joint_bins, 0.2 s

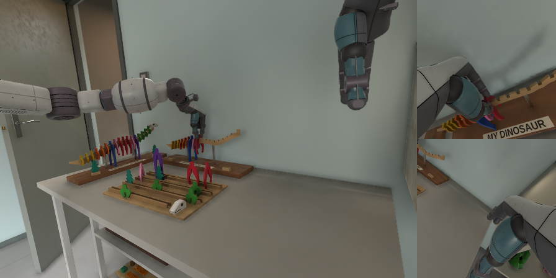R joints 44 139 -41 116 -32 21 155, 517 -620 327, 0 0 -100, 100 0 0, 119, tips 21 -14 152, 30 130 154, 6 130 155. L joints 110 18 -78 69 46 -71 55, 976 -9 164, 4 1 -100, -100 -2 -4, 3, tips 21 -42 153, 24 -75 155, 9 -56 79. Torso joints 388. Base. Camera 90 -601 338, 84 51 -18, 51 -86 -6

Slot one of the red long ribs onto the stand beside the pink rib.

129 128 128 128 128 128 128 255 128 128 128 128 128 128 128 128 128 130 128 130 130 129 124 127 20 128 133 128 128 124 128 128 129 129 128 128 128 128
